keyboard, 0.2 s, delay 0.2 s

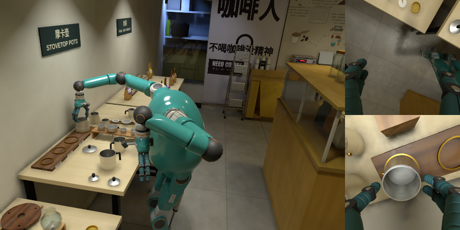R -605 771 1689, 0 100 -1, -44 -1 -90, 80, tips 0 -51 146, 12 46 147, -12 46 147. L -92 623 904, 0 100 -1, -23 1 97, 126, tips 0 75 145, 12 -74 147, -12 -74 147. Base. Camera 1734, 2 39 92, 100 -5 0

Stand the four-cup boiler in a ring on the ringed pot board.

R> r1 z5
